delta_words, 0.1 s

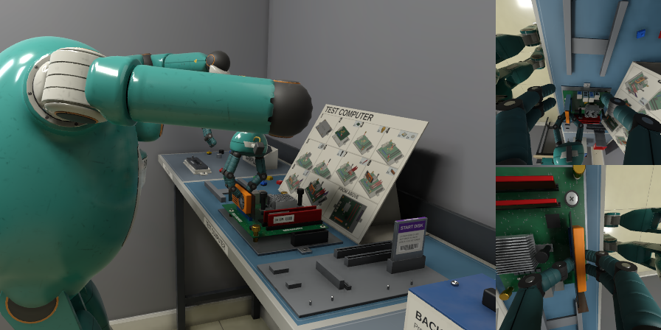R -7 291 966, -13 99 -5, -93 -13 -34, 9, tips 0 -12 144, 12 14 146, -12 14 145. L -57 209 1188, 13 93 -36, 94 0 35, 68, tips 0 43 145, 12 -42 147, -12 -42 147. Base. Camera 1223, 0 23 97, 100 -2 0

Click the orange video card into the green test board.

R left 1 up 1 open 1t500498500i500502500m500502500 L down 1 tipaway 0 open 1t500500500m500499500 B500500500
